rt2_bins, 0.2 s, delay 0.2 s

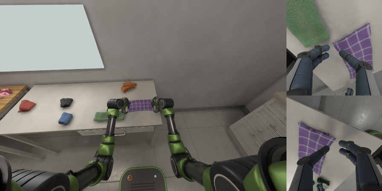R 603 -126 860, 18 9 -98, -87 -46 -21, 24, tips 0 -21 146, 12 20 147, -12 20 146. L 602 115 860, 14 -7 -99, 86 -48 16, 24, tips 0 22 145, 12 -20 147, -12 -20 146. Base. Head -3 49. Camera 112 -4 1600, 66 -3 -75, -5 -100 0

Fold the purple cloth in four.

0 134 126 137 128 128 128 207 128 128 128 128 128 128 128 128 128 134 129 137 128 128 128 206 128 128 128 128 128 128 128 128 128 128 128 128 128 128
